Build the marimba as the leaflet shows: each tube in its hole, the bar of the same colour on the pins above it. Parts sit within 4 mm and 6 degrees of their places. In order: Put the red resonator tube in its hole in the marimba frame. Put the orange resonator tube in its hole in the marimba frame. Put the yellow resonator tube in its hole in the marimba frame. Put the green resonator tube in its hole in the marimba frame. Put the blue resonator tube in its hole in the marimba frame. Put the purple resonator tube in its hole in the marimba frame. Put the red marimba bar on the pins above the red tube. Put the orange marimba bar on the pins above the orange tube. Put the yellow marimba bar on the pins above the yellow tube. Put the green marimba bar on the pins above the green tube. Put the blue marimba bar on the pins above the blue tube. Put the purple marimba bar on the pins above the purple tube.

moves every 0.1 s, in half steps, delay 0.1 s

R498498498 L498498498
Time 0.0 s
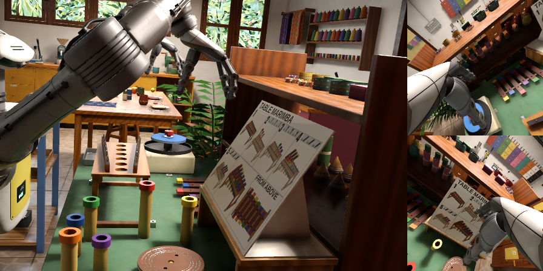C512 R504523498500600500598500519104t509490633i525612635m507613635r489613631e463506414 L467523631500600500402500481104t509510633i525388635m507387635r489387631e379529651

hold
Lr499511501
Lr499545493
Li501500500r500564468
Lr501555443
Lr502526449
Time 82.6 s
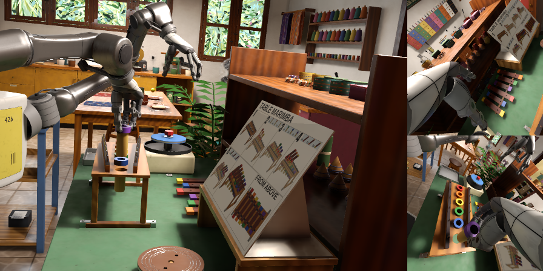C512 R451558533500600499527501596033t514525634i526574635m506573635r489547560e389513441 L482523618500600500405500532104t509510633i526388635m507387635r489457571e415529679

R498534500t500517496e508514497
R496522498t500517496e504510496
R496510500t500517496
Rt500517496
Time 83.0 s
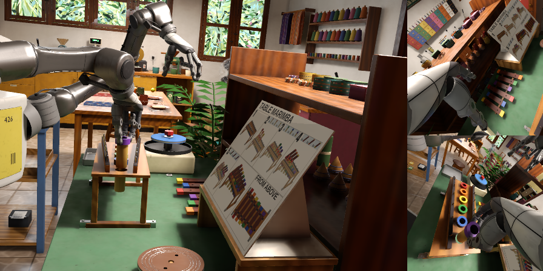C512 R451565533500600500524500597033t514525634i526574635m506573635r489547561e392516441 L482523618500600500405500532104t509510633i526388635m507387635r489457571e415529679

R498500498t500517496
Rt500517496
R496498498t500517496
Rt500517496
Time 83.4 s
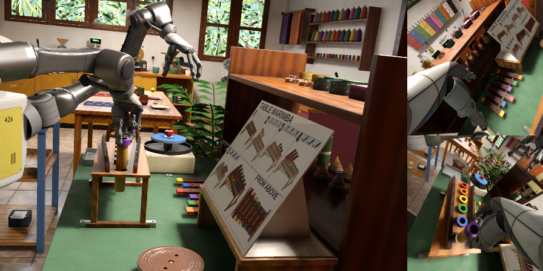C512 R451565533500600500524500597033t514525634i526574635m506573635r489547561e392517441 L482523618500600500405500532104t509510633i526388635m507387635r489457571e415529679

R496500498t500517496
R498504498t500517496
R498510498t500517496
R498512498t499517496
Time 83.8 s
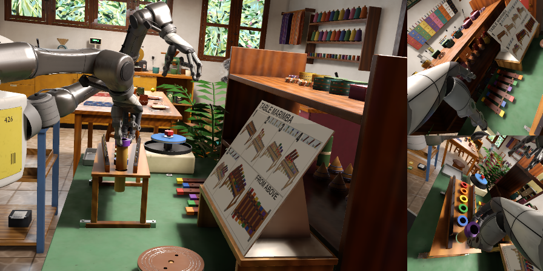C512 R451566533500600500524500597033t514525634i526574635m506573635r489547561e392517441 L482523618500600500405500532104t509510633i526388635m507387635r489457571e415529679

R496510498502500498500t499517496
R496506498t499517496
R498502498500500500500t499517496
Rt499517496
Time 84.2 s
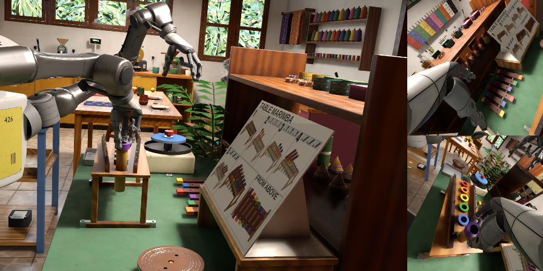C512 R451568533500600500524499597033t514525634i526574635m506573635r489547561e392518440 L482523618500600500405500532104t509510633i526388635m507387635r489457571e415529679

Rt499517496
Rt499517496
R496502498t499517496
R496518500t499517496
R498538500t499517496
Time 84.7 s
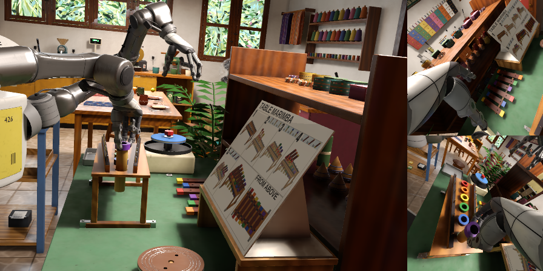C512 R451569533500600500524500597033t514525634i526574635m506573635r489547561e392518440 L482523618500600500405500532104t509510633i526388635m507387635r489457571e415529679

R498552500t499517496e510518499
R498556500t499517496e510520499
R496548500t499517496e510520499
R496532498500500500500t499517496e510516499
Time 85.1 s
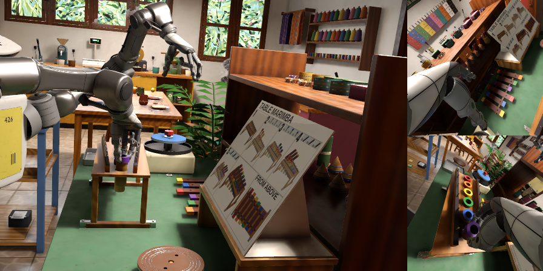C512 R451579533500600500524500597033t514525634i526574635m506573635r489547561e394522439 L482523618500600500405500532104t509510633i526388635m507387635r489457571e415529679

R496514498t499517496e506508500
Rt499517496
R496500500t498517496m501493498
Rt498517496
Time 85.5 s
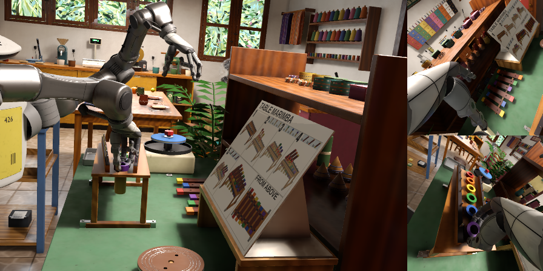C512 R451584533500600500524500597033t514525634i525574635m506573635r489547561e394523439 L482523618500600500405500532104t509510633i526388635m507387635r489457571e415529679

Rt499513497i500494499m500495498
R498502500t499504499i500498499m499498499
R498504500t500499500i500501500m499500500
R496504500m500501500
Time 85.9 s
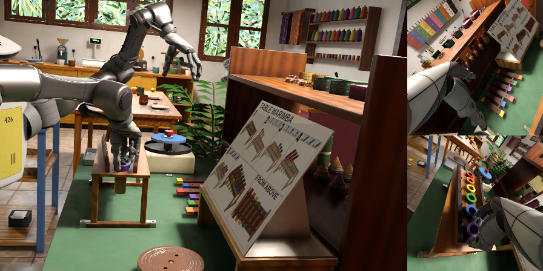C512 R451584533500600500524500597033t514524634i526573635m506573635r489547561e394524439 L482523618500600500405500532104t509510633i526388635m507387635r489457571e415529679

Ri500502500
R496500500t500500499i500503500m500502500
R496490500t500498500i500505500m500504500
R496468500t499494500i500511500m500510500r500499503
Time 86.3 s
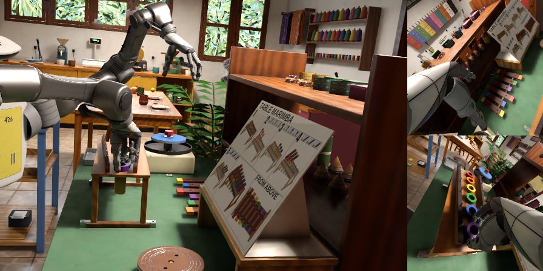C512 R451584533500600500524500597036t514522634i525573635m506574635r489547561e394524439 L482523618500600500405500532104t509510633i526388635m507387635r489457571e415529679

R496444500t499494500i500513500r500499506
R494432494t499497500i500507500e490476505
R491432489i500501500r500499506e486474503
R489438489t500501500m501500500r500498505e488480501
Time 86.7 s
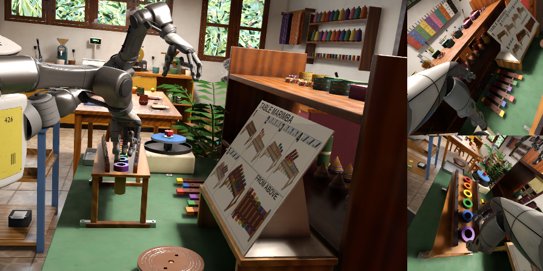C512 R450574533500600500524500597052t513516634i525586635m506584635r489545566e392520439 L482523618500600500405500532104t509510633i526388635m507387635r489457571e415529679

R491444489r500498504e490486499
R493468491t500501500e496494502
Rr500500501e502500502
hold
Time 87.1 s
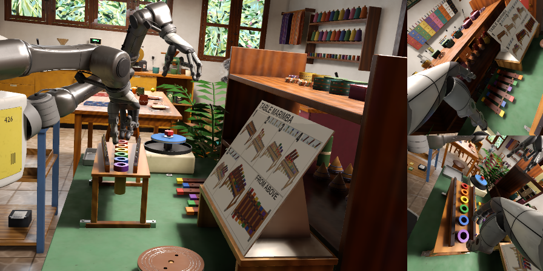C512 R449563531500600500524500597051t513517634i525584635m507584635r489543571e389516439 L482523618500600500405500532104t509510633i526388635m507387635r489457571e415529679

R498498500
hold
R498488498e504492502 L496488500e504492498
R498474498e504478502 L496472498e504476498
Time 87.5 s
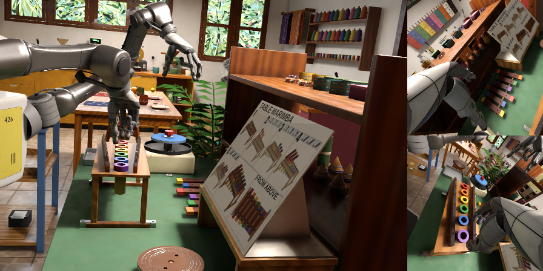C512 R449563531500600500524500597050t513518634i525584635m507584635r489544571e389516439 L482523618500600500405500532104t509510633i526388635m507387635r489457571e415529679

R496460500e504464502 L496458498e504462496
R496450500e504460502 L496448498e506456494
R496446498e504458504 L496446500e508456495
R496452498e504460502 L498452498e506458496
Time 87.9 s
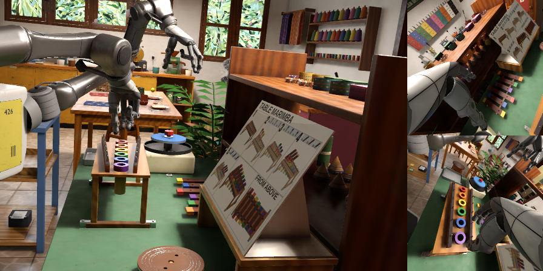C512 R449555531500600500524500597050t513518634i525584635m507584635r489544571e389509439 L482515618500600500405500532104t509510633i526388635m507387635r489457571e415522678

R496456500e504460502 L498454498e504458496
R498462500e504462502 L496460498e500460500
R498474498e506468500 L496474500e496466506
R496490498
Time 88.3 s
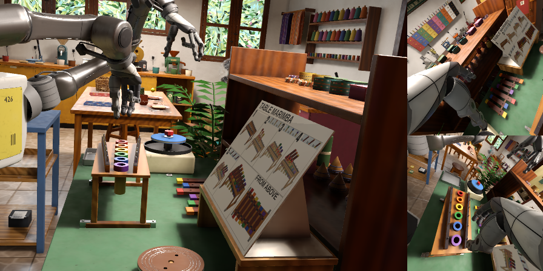C512 R449545531500600500524500597050t513518634i525584635m507584635r489544571e389499439 L482505618500600500405500532104t509510633i526388635m507387635r489457571e416512678

hold
hold
hold
hold
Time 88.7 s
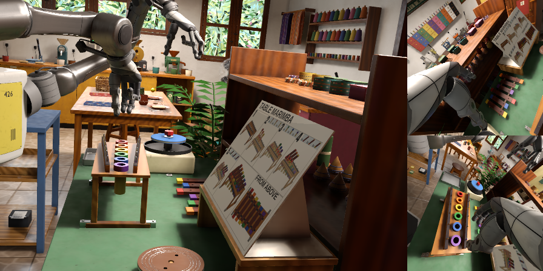C512 R449544531500600500524500597050t513518634i525584635m507584635r489544571e389497439 L482504618500600500405500532104t509510633i526388635m507387635r489457571e415510679

B499498498
B493488490
B485475480
B479464472
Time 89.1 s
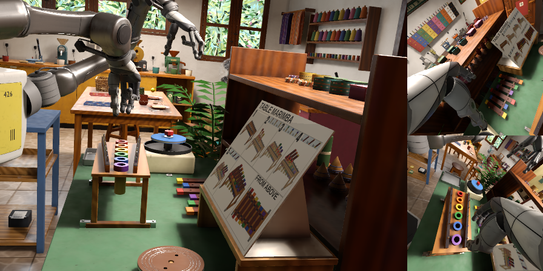C512 R448544529499600499525501597050t513518634i525584635m507584635r489544571e386497436 L482505616499600499406500533104t509510633i526388635m506387635r489457571e415510676

B476459467
B477459468
B481466473
B488479483
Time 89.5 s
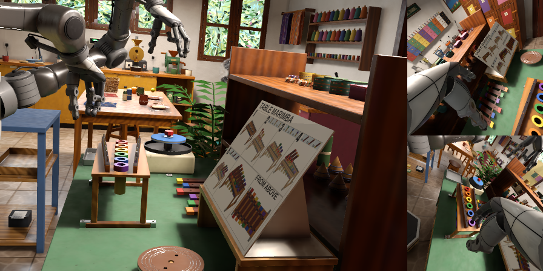C512 R427543503500600500534499594050t513518634i525584635m507584635r489544571e359497418 L469503585500600500409500542104t509510633i526388635m507387635r489457571e410510655

hold
hold
hold
L494496498
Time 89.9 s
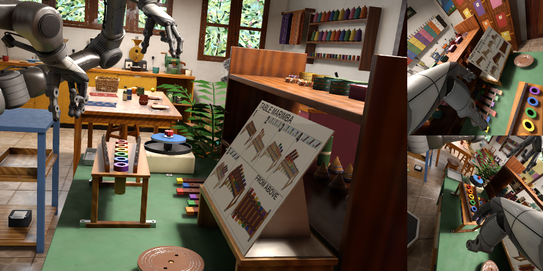C512 R422544497500600500537500593050t513518634i525584635m507584635r489544571e351497413 L467504579500600500410500544104t509510633i526388635m507387635r489457571e409510648

hold
hold
hold
hold
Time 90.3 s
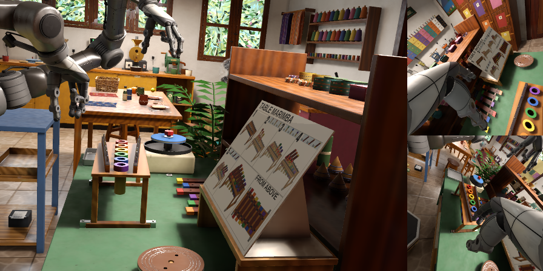C512 R422544496500600500537500593050t513518634i525584635m507584635r489544571e351497413 L467504578500600500411500545104t509510633i526388635m507387635r489457571e409510648

hold
hold
L510518505500510500500t501495501i500503501m500503500
L527542512500522500500t501492501i500507501m500506500
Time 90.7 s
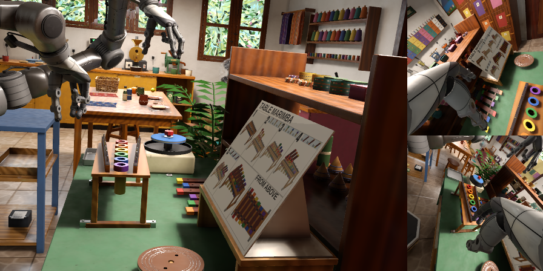C512 R423544497500600500537500593050t513518634i525584635m507584635r489544571e351497413 L467504579500600500410500545104t509510633i526388635m507387635r489457571e409510648

L537566519500524500500t502490500i500510500m500509500
L541584521500522498500t502490500i500510500m500511500
L539592521500522498500t502490500i500509499m500511500
L537592519498522500500t502490500i500509500m500511500
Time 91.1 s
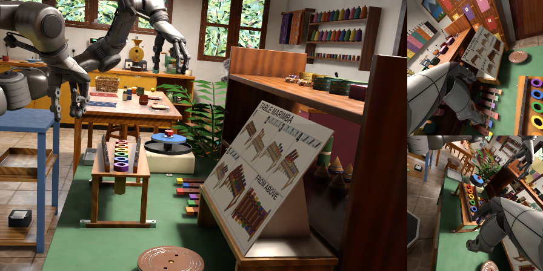C512 R423544497500600500537500593050t513518634i525584635m507584635r489544571e351497413 L475518582500600500419499559086t510499634i526398636m506397635r489457571e405514653

L537590519498520500500t502489500i500510500m500511500
L539592519500520498500t502489500i500511500m500511500
L539592519500522498500t502490500i500511500m500511500
L539592519500522500500t500498500i500501500m500501500
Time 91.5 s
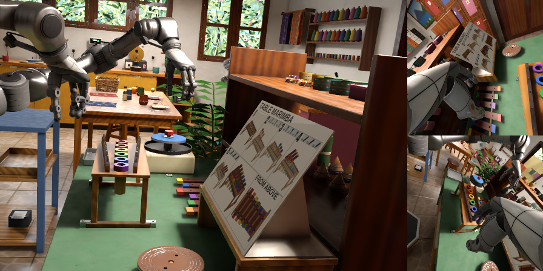C512 R422544497500600500537500593050t513518634i525584635m507584635r489544571e351497413 L484539587500600500430500571060t513486634i526410636m506411635r489457571e402517656

L539590519500520498500t501489499i499505500m500506499r500499498
L539592519500520498500t500501500i500502500m500502500r500499500
L539592519500522500500t500498500i500505500m500505500r500500501e527526486
L539590519500522500500t500492499i500506499m500505499r501500500
